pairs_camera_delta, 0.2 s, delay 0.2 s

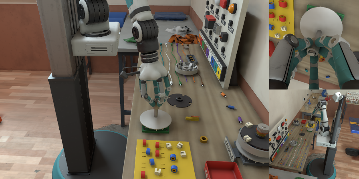R 78 42 827, 17 94 31, 73 -33 60, 19, tips 0 -17 146, 16 -5 146, 10 14 147, -11 14 146, -18 -6 147. Base. Camera 565, 0 -86 -51

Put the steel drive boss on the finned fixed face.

position x=+0 y=+33 z=+20 rotation rx=-0.1 ry=+0.0 rz=+0.0 grip=-15 thumb thumb_x=+0 thumb_y=+3 thumb_z=-1 index index_x=-4 index_y=+1 index_z=-2 middle middle_x=-2 middle_y=-3 middle_z=-1 ring ring_x=+2 ring_y=-3 ring_z=-1 little little_x=+4 little_y=+1 little_z=-1
